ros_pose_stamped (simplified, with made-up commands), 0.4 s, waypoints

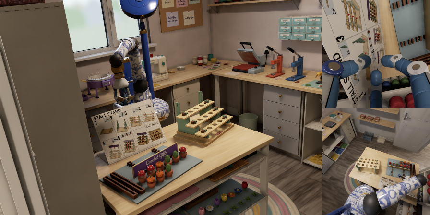R 385 -314 1124, 9 1 -100, 78 -63 6, 19, tips 0 -17 146, 15 9 147, -15 9 146. Base. Camera 1916 -1042 1661, -79 51 -33, 57 82 -10
pose: {position: {x: 0.3847, y: -0.3140, z: 1.1244}, orientation: {x: 0.901, y: 0.433, z: 0.041, w: 0.014}}
gripper: {position: 0.0188}
thumb: {thumb_x: 0.0000, thumb_y: -0.0174, thumb_z: 0.1463}
index: {index_x: 0.0149, index_y: 0.0089, index_z: 0.1465}
middle: {middle_x: -0.0151, middle_y: 0.0087, middle_z: 0.1463}
base: {forward: 0.0000, left: 0.0000, turn_left: 0.000}

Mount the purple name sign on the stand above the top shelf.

pose: {position: {x: 0.5164, y: -0.3096, z: 1.0389}, orientation: {x: 0.797, y: 0.602, z: -0.019, w: 0.047}}
gripper: {position: 0.0195}
thumb: {thumb_x: 0.0000, thumb_y: -0.0176, thumb_z: 0.1464}
index: {index_x: 0.0151, index_y: 0.0091, index_z: 0.1466}
middle: {middle_x: -0.0158, middle_y: 0.0089, middle_z: 0.1465}
